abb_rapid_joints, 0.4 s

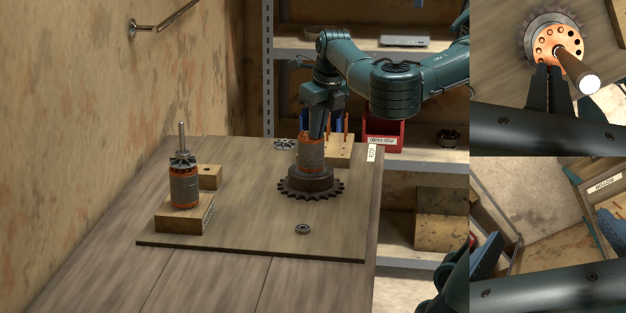R joints 148 54 -108 124 -47 97 -113, 290 -202 1194, 0 0 -100, 0 100 0, 110. L joints 80 73 -80 127 -98 81 29, 395 270 980, 20 -10 -97, -43 -90 0, 4. Torso joints 412. Base. Camera -180 1789 1579, 42 -82 -38, -89 -45 -2
T_ROB_R: MoveAbsJ [147.6,54.0,-108.1,123.8,-46.7,97.2,-112.9], vmax, fine, tool0;
T_ROB_R: g_MoveTo 110.0;
T_ROB_L: MoveAbsJ [80.4,72.8,-80.3,126.7,-98.0,80.7,28.7], vmax, fine, tool0;
T_ROB_L: g_MoveTo 4.3;
Set_torso [412.5];
Set_base [0.0,0.0,0.0];

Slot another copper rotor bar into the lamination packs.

T_ROB_L: MoveAbsJ [80.3,72.9,-80.3,126.8,-98.1,80.6,28.7], vmax, fine, tool0;
T_ROB_L: g_MoveTo 17.3;
